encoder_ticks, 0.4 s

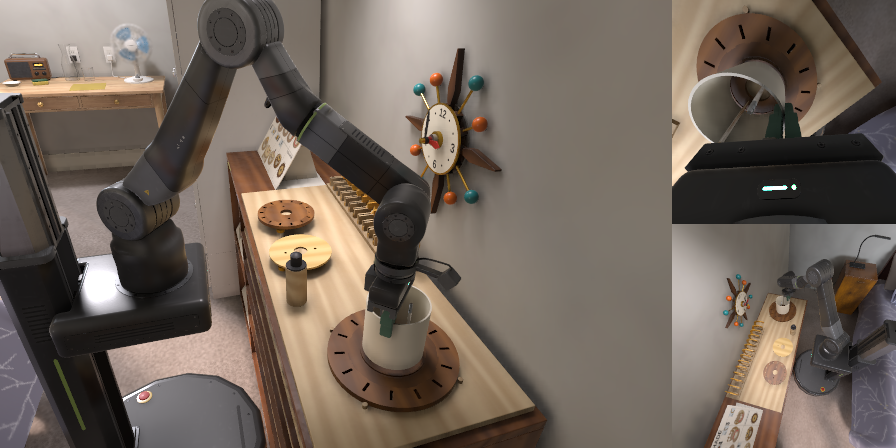R joints 35 44 77 1 59 7, 468 -367 137, 0 1 -100, -68 -73 -1, 3. Torso joints 469. Base. Camera 196 -855 655, 28 82 -49, 95 -31 4
2450,2550,2928,2055,2717,2131,3,469,0,0,2048

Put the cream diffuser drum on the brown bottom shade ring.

2453,2556,2924,2057,2714,2127,0,469,0,0,2048
